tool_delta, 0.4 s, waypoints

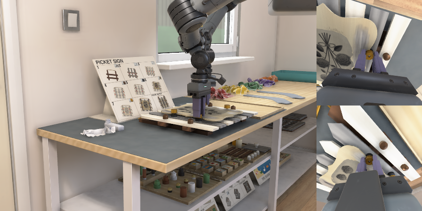R 209 284 1587, 0 100 0, 97 0 24, 22. L 158 284 1336, 0 100 0, -59 0 -81, 23. Base. Camera 354, 0 19 98, 100 0 0

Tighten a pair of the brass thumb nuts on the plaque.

R500500500500500566490 L499501500500500566489
